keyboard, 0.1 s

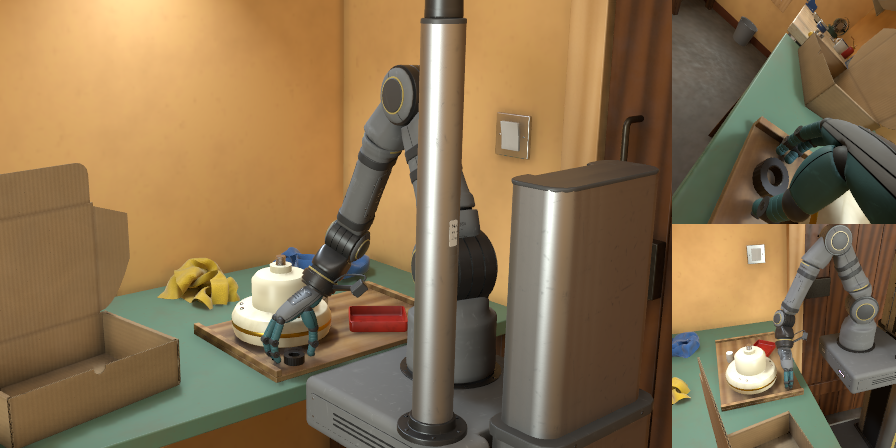R -73 590 1422, 0 100 0, -93 0 -37, 50, tips 12 8 105, 20 70 105, 5 70 105. Base. Camera 617, 0 25 97, 100 0 0

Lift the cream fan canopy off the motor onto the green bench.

> r4 s1 x1
